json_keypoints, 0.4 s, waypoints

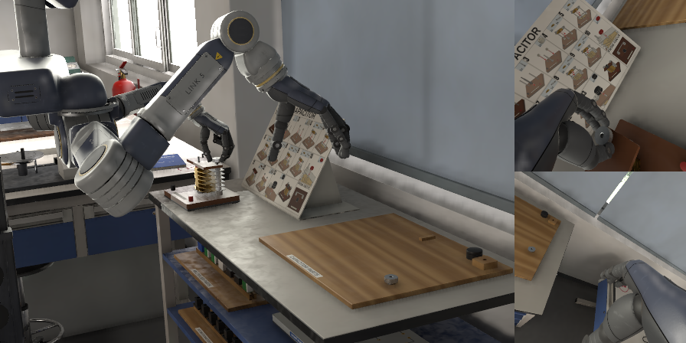R 401 -491 360, 0 0 -100, 97 -26 0, 96, tips 15 -12 123, 21 106 124, 4 106 125, -13 107 122, -28 104 102. L 578 484 139, 0 0 -100, -85 52 0, 23, tips 15 -26 125, 24 -62 125, 6 -65 125, -10 -43 56, -22 -42 51. Base. Camera -169 -1663 651, 37 90 -24, 92 -39 -5
{"right": {"points": [400.9, -490.2, 479.6, 344.7, -475.6, 359.6, 456.8, -505.5, 359.6], "thumb": [15.0, -12.1, 123.1], "index": [21.1, 105.7, 124.2], "middle": [4.0, 106.3, 125.3], "ring": [-12.5, 106.7, 121.6], "little": [-28.1, 104.4, 102.2]}, "left": {"points": [578.3, 484.7, 259.5, 559.9, 495.5, 139.5, 596.3, 473.4, 139.4], "thumb": [15.4, -26.2, 124.8], "index": [24.1, -62.2, 125.2], "middle": [5.8, -65.4, 125.2], "ring": [-10.0, -43.2, 55.8], "little": [-21.8, -41.6, 51.0]}, "base": [0.0, 0.0, 0.000]}

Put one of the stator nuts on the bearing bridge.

{"right": {"points": [400.0, -490.9, 479.4, 344.5, -476.2, 359.1, 456.6, -506.1, 359.7], "thumb": [14.9, -12.0, 123.1]}, "left": {"points": [578.8, 485.3, 258.7, 551.4, 485.4, 138.9, 604.6, 484.6, 138.6], "thumb": [15.4, -21.7, 124.8], "index": [23.7, -70.6, 125.2], "middle": [5.8, -69.4, 125.2], "ring": [-10.0, -42.1, 59.8], "little": [-21.7, -40.6, 54.0]}, "base": [-0.3, 0.4, 0.001]}
